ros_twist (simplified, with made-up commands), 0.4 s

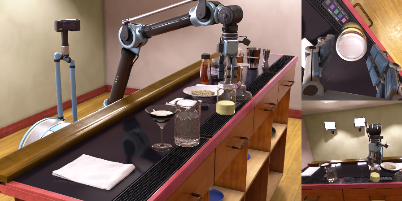R 962 -20 155, -1 0 -100, 73 -68 0, 77. Camera 1801 -1571 576, -60 75 -29, 78 62 -1

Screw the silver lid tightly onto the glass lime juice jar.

twist: {linear: {x: 0.000, y: 0.000, z: -0.001}, angular: {x: 0.00, y: 0.00, z: 0.01}}
gripper: {position: 0.050}
